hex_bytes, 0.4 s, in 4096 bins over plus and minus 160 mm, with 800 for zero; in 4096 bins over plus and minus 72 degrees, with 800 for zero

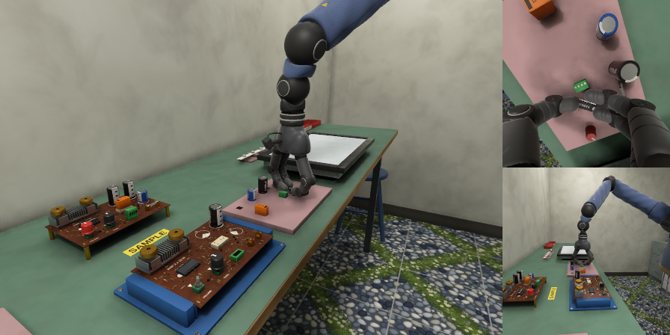R 98 297 709, 0 100 2, -50 -2 86, 15, tips 0 -23 159, 15 7 160, -15 22 161. Camera 311, 0 31 95, 100 1 0

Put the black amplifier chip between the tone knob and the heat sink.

7FB8027A0800800800FFF80081B7FD8007EE7FE8007E67EC
